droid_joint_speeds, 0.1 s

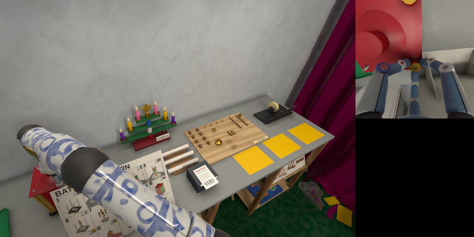R joints -40 60 -13 50 12 72 155, 573 353 201, -1 0 -100, -58 -82 1, 24, tips 0 -20 147, 19 11 147, -17 10 146. Torso joints 581. Base. Camera 16 113 858, 68 -34 -65, -45 -89 0

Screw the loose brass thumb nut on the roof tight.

[0.00, -0.01, 0.00, 0.01, 0.00, -0.01, 0.00, 0.79, 0.000, 0.000, 0.000, 0.000, 0.000, 0.000, 0.000, 0.000, 0.000, 0.000, 0.000, 0.000, 0.00]
